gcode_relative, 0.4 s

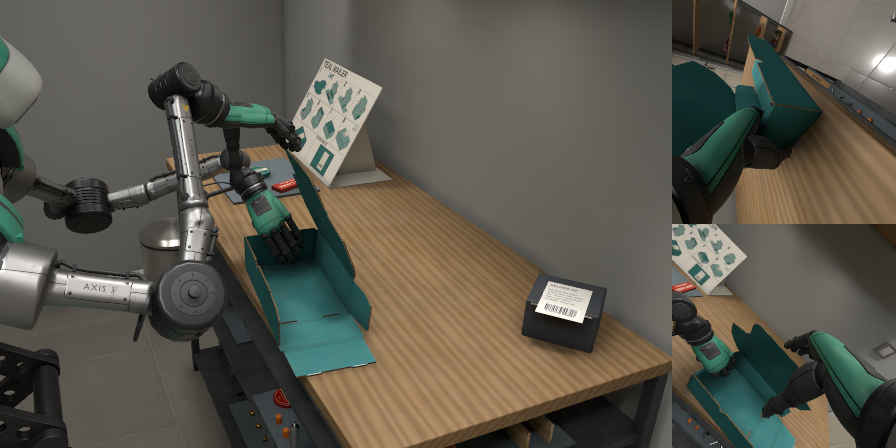R 550 10 1064, 30 8 -95, 91 26 31, 96, tips 15 -8 124, 21 104 125, 4 107 125, -13 107 121, -27 102 104. L 631 141 800, 45 -2 -89, 10 99 3, 5, tips 15 -46 123, 21 -65 124, 4 -66 124, -12 -66 121, -27 -66 109. Base. Camera 216 -1054 1452, 37 83 -42, 91 -40 1

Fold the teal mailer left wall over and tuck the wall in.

T1 G91 G1 X43.6 Y-0.6 Z-27.0 A-0.8 B2.7 C-0.1 S96.0
T1 M100 (index) -0.8 -3.2 1.0
T1 M100 (middle) -0.2 -4.7 -0.1
T1 M100 (ring) 0.0 -4.1 0.1
T1 M100 (little) -0.4 -1.8 1.8
T2 G91 G1 X0.0 Y0.0 Z0.0 A0.0 B0.0 C0.0 S0.0
